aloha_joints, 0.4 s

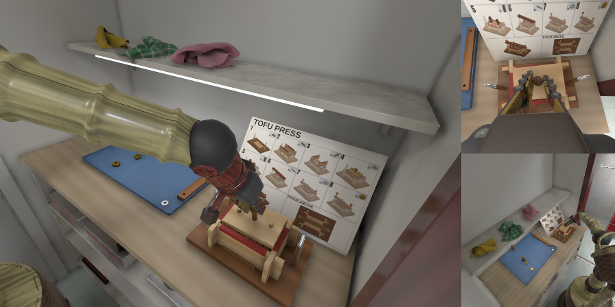R joints 40 1 33 76 31 47 -65, 621 -361 161, 56 2 -83, 12 -99 6, 23. Torso joints 16. Base. Camera 278 -572 554, 64 56 -52, 69 -72 6
[0.702, 0.013, 0.569, 1.333, 0.538, 0.829, -1.127, 0.17, 0.016, 0.000, 0.000, 0.000]

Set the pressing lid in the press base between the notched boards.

[0.700, 0.015, 0.571, 1.340, 0.529, 0.834, -1.117, 0.00, 0.016, 0.000, 0.000, 0.000]
